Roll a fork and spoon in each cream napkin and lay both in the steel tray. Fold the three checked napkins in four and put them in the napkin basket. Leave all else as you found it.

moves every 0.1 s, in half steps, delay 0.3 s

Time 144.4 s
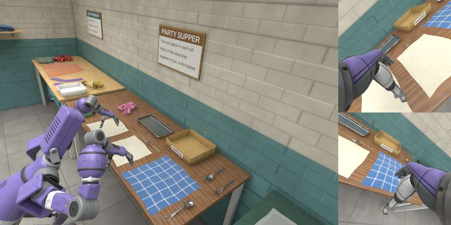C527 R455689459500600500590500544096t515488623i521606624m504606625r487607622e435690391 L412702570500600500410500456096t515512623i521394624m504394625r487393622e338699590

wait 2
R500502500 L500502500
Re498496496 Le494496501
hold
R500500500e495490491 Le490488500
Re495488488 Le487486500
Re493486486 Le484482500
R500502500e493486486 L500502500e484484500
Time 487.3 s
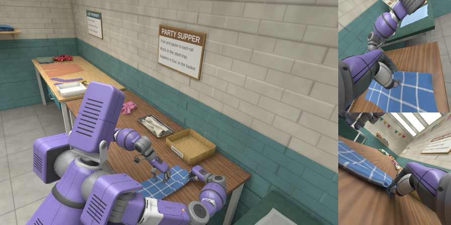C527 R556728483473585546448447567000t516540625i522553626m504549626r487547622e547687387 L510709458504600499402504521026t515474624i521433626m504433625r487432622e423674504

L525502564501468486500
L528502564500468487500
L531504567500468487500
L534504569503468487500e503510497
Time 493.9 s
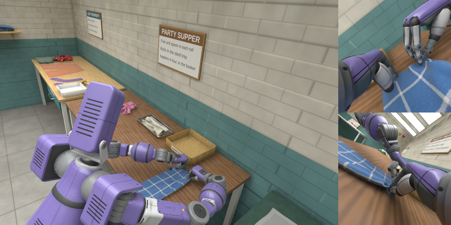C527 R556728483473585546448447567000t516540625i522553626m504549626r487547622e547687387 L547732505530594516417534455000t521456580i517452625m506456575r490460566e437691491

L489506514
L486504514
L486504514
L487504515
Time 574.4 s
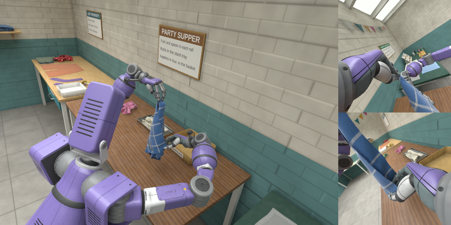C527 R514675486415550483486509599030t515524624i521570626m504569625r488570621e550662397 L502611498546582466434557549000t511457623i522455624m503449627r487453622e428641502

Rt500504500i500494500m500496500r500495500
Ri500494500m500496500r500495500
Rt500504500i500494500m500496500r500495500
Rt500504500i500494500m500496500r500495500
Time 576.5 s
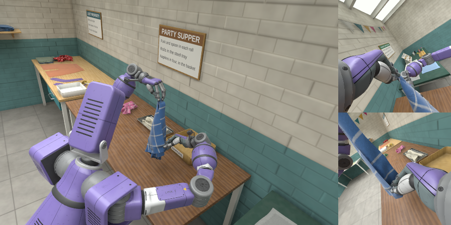C527 R514675486415550483486509599000t514542625i520550626m505550625r488547622e550662397 L502611498546582466434557549000t511457623i522455624m503449627r487454622e428641502

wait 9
R505492497503500497500 L499500502500496500500
R512484495505504494500 L499500502500490500500
R520474491508506491500 L497500503500484500500
R524468489509508486500e507470475 L497502503500480500500
R529466487510508485500 L499502504499476502500
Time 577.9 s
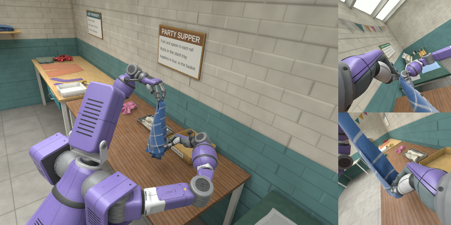C527 R515674485416552485487508599000t514542625i520550626m505550625r488547622e550661396 L502611499547582468432557546000t511457623i522455624m503449627r487453622e427642502

R530462486511510483500 L497502503500474503500
R530464486510510485500 L497502503502474501500
R530462486511510483500 L497504503500472500500
R529466487511510483500 L497506503500472500500e467508512
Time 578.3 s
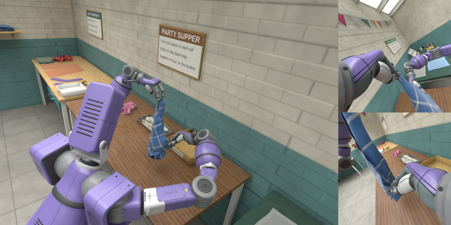C527 R521668483421561494494502600000t514542625i520550626m505550625r488547622e551656390 L502611500551583476425556535000t512457623i522455624m503449627r487453622e422645505

R527466486510510482500 L496506502499474502500
R525468485510510482500 L496506502500474503500
R524470483511512483500 L497508503502474501500
R521472484510510485500 L497506500500474500500
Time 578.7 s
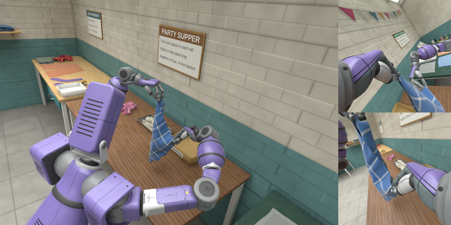C527 R527660480429570504501495600000t514542625i520550626m505550625r488547622e552652384 L501612501554583487419556519000t512457623i523454624m503449627r487453622e416647507

R522472482511510483500 L496506502499472502500
R520474482511510483500 L496506502500472503500
R520474482508512484500 L497506500502474501500
R518476481507514482500 L497508500500476503500
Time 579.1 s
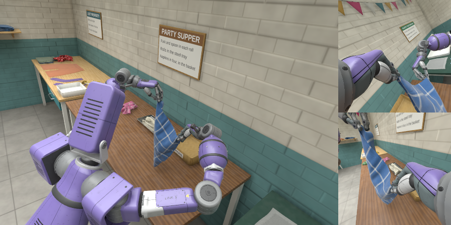C527 R532655477439578515507487599000t514542625i520550626m505550625r488547622e552649378 L501614501555584497417555503000t512457623i523454624m503450627r487453622e412647508

R516476480504516480500 L494508501500476503500
R516476480504516480500 L493510499499478504500
R515476481504518480500 L493512496497478503500
R517476483504518480500 L493514496497478503500
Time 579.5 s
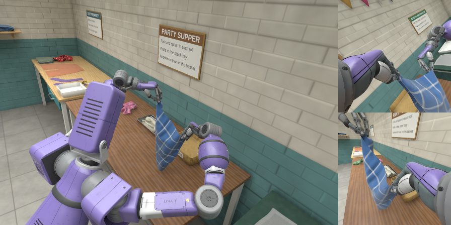C527 R537650474452584525515480597000t514542625i520550626m505550625r488547622e552647371 L500615502553584508416554488000t513456623i523453625m503450627r487453622e409646508

R515478481504518480500 L491514495499476504500
R515478481504516480500 L491514495499476504500
R514480483504516480500e493484477 L491514495500478503500
R514484483502518478500 L490518497499478504500
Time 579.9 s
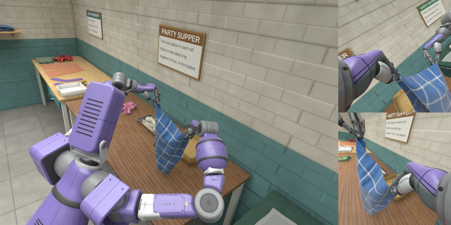C527 R541645470468589532524475594000t514542625i520550626m505550625r488547622e551644366 L498618502549586515418551473000t513456623i523453625m503450627r487454622e408645508

R511486483502518478500 L490522497499476504500
R510488485504516480500 L491522495499478504500
R509492486504516480500 L493524496499478504500
R506496487501516480500 L491526498499478504500
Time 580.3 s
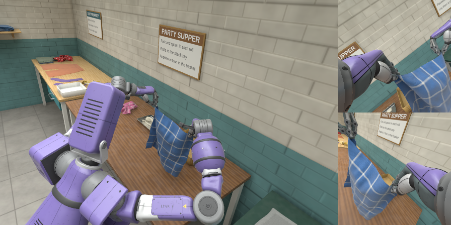C527 R544641467486592537531469590000t514542625i520551626m505550625r488547622e550641361 L496622501544587522423549460000t513456623i523453625m503450627r487453622e407643508

R504498488501516480500 L492532501501476506500t504481492
R505500491498516480500 L493540502501478508500e503498500
R505502491496516479500 L494548501501478508500e502502501
R502504494497512482500e501500508 L493550502499480507500e506506502
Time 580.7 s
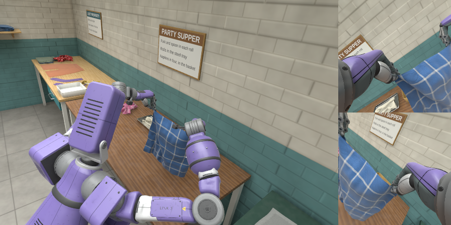C527 R546640464504592539536462585000t514542625i520551626m505550625r488547622e549641359 L494628501537588528429547447000t513456623i523452625m503450627r487453622e408642508

R501506496497510485500 L495546503499484507500e504508501
R501506496496508489500 L497540503499488507500
R500502497498506493500 L497526503501490506500
R501500498499504494500 L497514500
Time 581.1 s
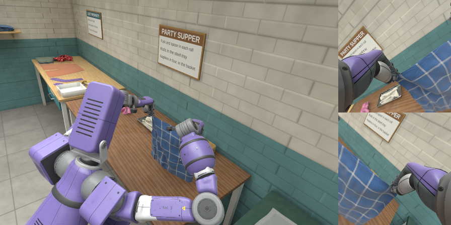C527 R548641462520591536539459582000t514542625i520551626m505550625r488547622e549640360 L492638502528590533435543438000t514456623i523452625m503450627r487454622e409643508

hold
hold
hold
hold
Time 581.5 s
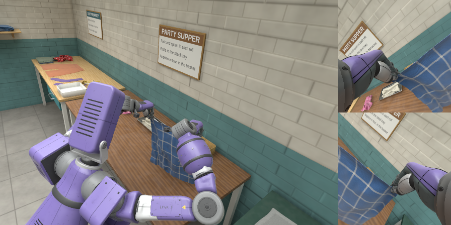C527 R548641462525590535540458581000t514542625i520551626m505550625r488547622e549640361 L492641502524591534437542435000t513455623i523452625m503450627r487453622e410644508

hold
hold
R500500500
hold
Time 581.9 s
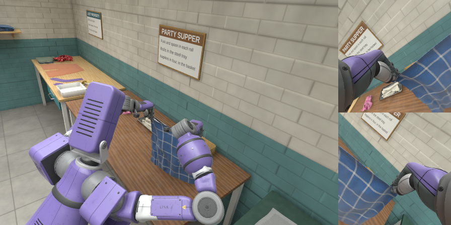C527 R548641462525591535540458581000t514542625i520551626m505550625r488547622e549640361 L492641502524591534437542435000t513455623i523452625m503450627r487454622e410644508

hold
hold
hold
hold
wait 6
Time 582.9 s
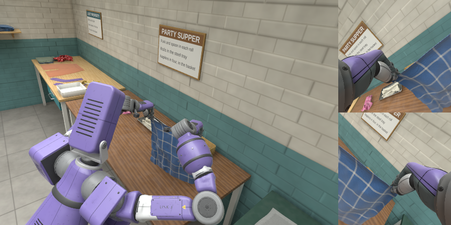C527 R548641462525591535540458581000t514542625i520551626m505550625r488547622e549640361 L492641502524591534437542435000t513455623i523452625m503450627r487453622e410644508

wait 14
Li496511495
hold
Li498512495
hold
hold
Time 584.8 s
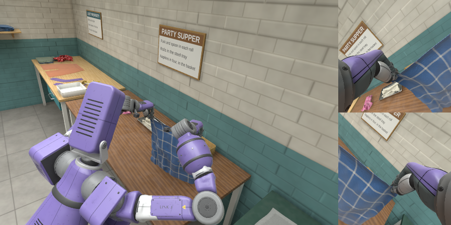C527 R548641462525591535540458581000t514542625i520551626m505550625r488547622e549640361 L492641502524591534437542435000t511455623i519451625m503449627r487454622e410644508

hold
Lt505482492
hold
hold
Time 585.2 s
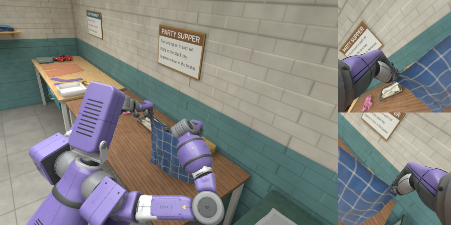C527 R548641462525591534540458581000t514542625i520551626m505550625r488547622e549640361 L492641502524591534437542435000t512455623i524453625m503449627r487454622e410644508

hold
hold
hold
hold
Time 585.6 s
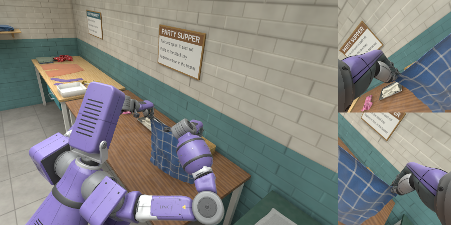C527 R548641462525591534540458581000t514542625i520551626m505550625r488547622e549640361 L492641502524591534437542435000t512455623i524453625m503449627r487454622e410644508

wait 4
B495500500
B482500500
B466500500
B454500500
B451500500
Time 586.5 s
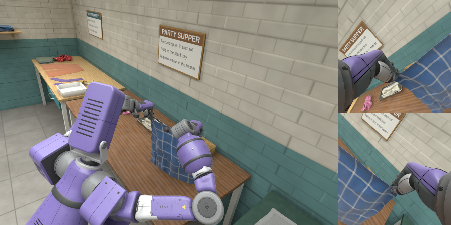C527 R547642461524591534540459582000t514542625i520551626m505550625r488547622e548640358 L491642501524591534436541435000t512455623i524453625m503449627r487453622e408644506

B458500500
B474500500
hold
hold
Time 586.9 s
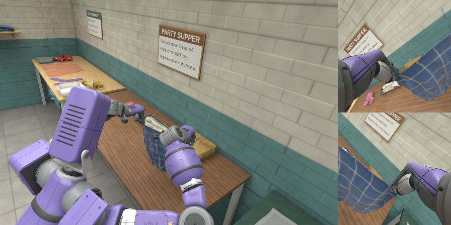C527 R534641444525590535540458581000t514542625i520551626m505550625r488547622e536640343 L478641484524591535437542435000t512455623i524453625m503449627r487454622e397644490

hold
hold
hold
hold
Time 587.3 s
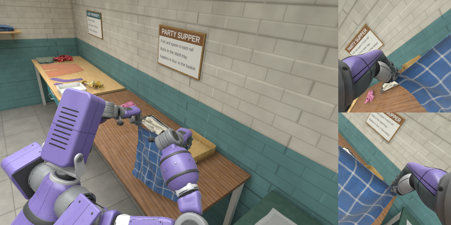C527 R534642443525591534540458581000t514542625i520551626m505550625r488547622e535640341 L478642483524591534437541435000t512455623i524453625m503449627r487454622e396644489

hold
hold
hold
R502510501496500502500 L503510503497500503500
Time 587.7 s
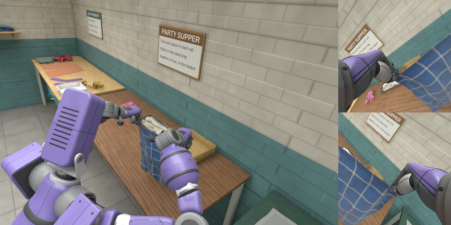C527 R534641443525591534540458581000t514542625i520551626m505550625r488547622e535640342 L478641483524591534437541435000t512455623i524453625m503449627r487454622e396644489

R505524507493500505500 L506522505493500505500
R511536514491500508500 L511534512489500507500
R515540520487502510500 L516540518487500510500
R520540526486502511500 L521542528487500510500
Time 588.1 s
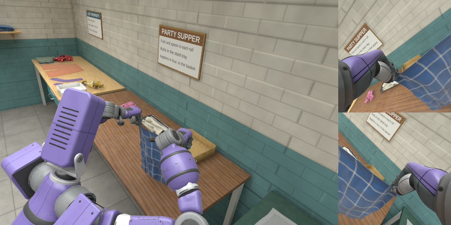C527 R534643443523592532541461582000t514542625i520551626m505550625r488547622e535640342 L478643483523592532436539434000t512455623i524453625m503449627r487454622e396645489

R523536532487500510500 L525536533485500509500
R528532538488500508500 L528532538486500507500
R531528544489500507500 L531528544489502507500
R532528547489500507500 L532528547491502508500
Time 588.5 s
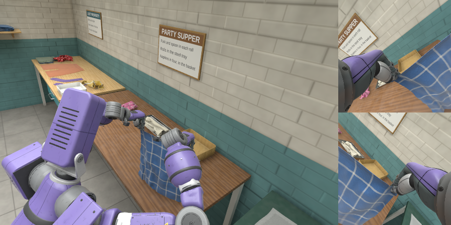C527 R538652448516596523544472585000t514542624i520551626m505550625r488547622e536641348 L482652488516596523434528430000t512454623i524453625m503449627r487454622e398649489

R533528545491500505500e499494543 L532528547492500506500
R531526544493500505500 L530526545493500505500
R530524542495500503500 L530526542495500503500
R530528542495500503500 L530528542495500503500
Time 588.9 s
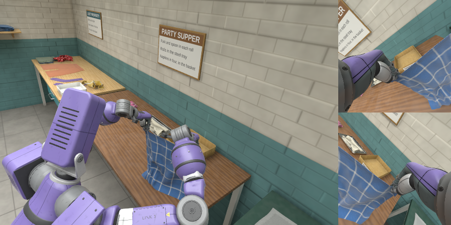C527 R544658457511598515545481587000t514542624i520551626m505550625r488547622e537640358 L488658497511598516432519429000t512454623i524453625m503449628r487454622e402652488

R531530541496500502500 L531530544496500502500e517502495
R530532540499500502500 L530532542499500502500e514504496
R528534538 L527532540
R526534537 L526534537
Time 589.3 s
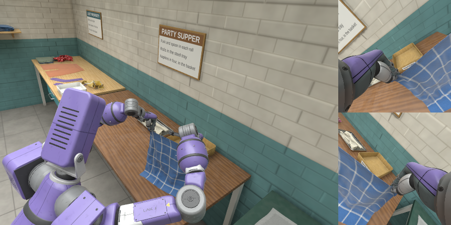C527 R550664466508599511546486588000t514542624i520552626m505550625r488547622e536641367 L495664506508599511432513428000t512454623i524453625m503449628r487454622e406653487

R526536537 L525536539
R526538537 L526538537
R528538536e493512533 L526538537
R526538534e492512535 L526536537
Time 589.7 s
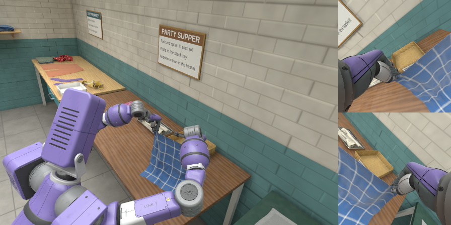C527 R556671474508599511546486588000t514542624i520552626m505550625r488547622e535644374 L500671514507599511432513428000t512454623i524453625m503449628r487454622e410656486

R525536536e489512535 L525538536501500498500
R525540536501500498500 L525542536501500498500
R526536537503500497500 L526538537503500497500
R526540534 L525536536504500498500
